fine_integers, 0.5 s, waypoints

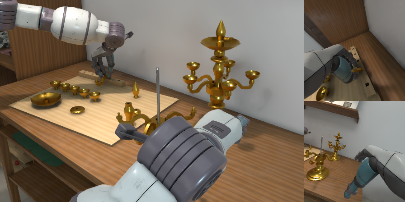R 603 -498 277, 29 43 -86, 88 23 41, 119, tips 21 -14 152, 30 130 154, 6 130 155. L 835 553 67, 12 9 -99, 42 -91 -3, 18, tips 22 -40 152, 33 -79 154, 9 -79 154. Base. Camera 236 -939 664, 44 79 -42, 87 -50 -3
60275,-49757,27701,-17472,-24529,-8371,11900,2130,-1359,15191,2994,12959,15360,575,13027,15451,83466,55301,6666,-30041,-6615,-2154,1832,2178,-4032,15225,3336,-7880,15390,910,-7927,15395,0,0,0

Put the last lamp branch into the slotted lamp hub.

60261,-49753,27726,-17469,-24531,-8378,11900,2124,-1353,15192,2996,12954,15362,572,13023,15453,83466,55312,6099,-30071,-6487,-2148,1505,2175,-4140,15328,3337,-7698,15403,909,-7640,15438,-3,-8,0
